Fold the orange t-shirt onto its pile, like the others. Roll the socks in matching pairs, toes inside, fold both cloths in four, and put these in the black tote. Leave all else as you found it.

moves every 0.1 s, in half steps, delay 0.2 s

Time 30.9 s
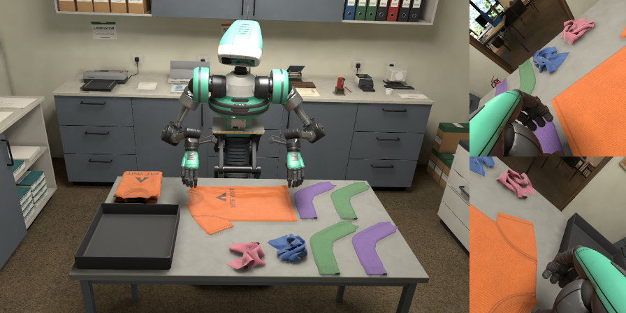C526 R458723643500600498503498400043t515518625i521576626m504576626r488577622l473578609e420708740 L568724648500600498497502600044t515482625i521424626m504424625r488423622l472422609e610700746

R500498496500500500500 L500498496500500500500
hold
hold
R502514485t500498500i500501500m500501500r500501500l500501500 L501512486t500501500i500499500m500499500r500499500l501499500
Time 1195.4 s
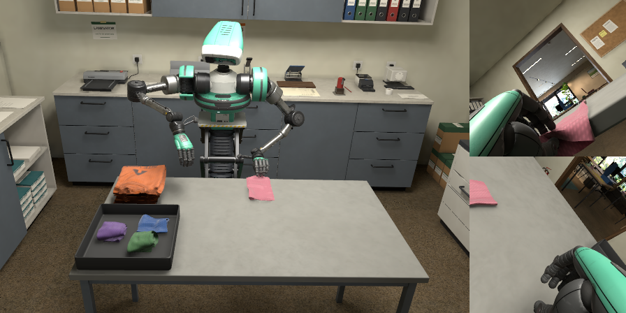C526 R447714676500600500551500414026t515527624i521567625m504568625r487568622l473570610e374654755 L536749710504553416497585553001t517458621i521443623m504441624r488441622l472440609e593706811

Lt500495498i499505499r500501500l500501500
Lt500496499i499504499r500502500l500502500
L499498503t500498499i500503499r500501500l499500500
L500496507498500501500t499504501i501500500m500498501r500498500l500497500
L499496510497500499500t499514503i501493501m500492501r500492499l500493500
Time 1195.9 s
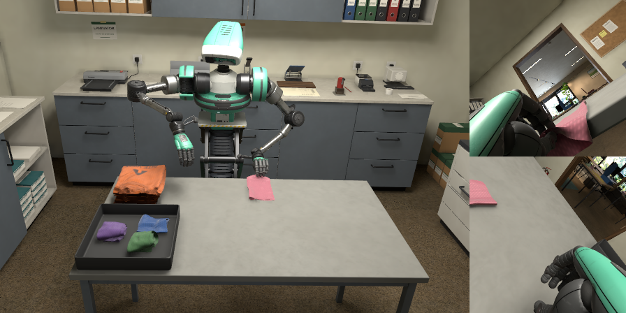C526 R447714676500600500551500414026t515527624i521567625m504568625r487568622l473570610e374654755 L536749710504553415497585553000t516456621i520442624m504443624r488444622l473442609e593706811

L500496512497500499500t499511503i500496501m500496501r500494500l500495500
L500498512497500499500t499513502i500492501m500493501r500491500l500492500
L500498512497500499500t500504501i500499501m500499501r500498500l500497500
L498500508496500500500t500507500i500494500m500494500r500494500l500493500
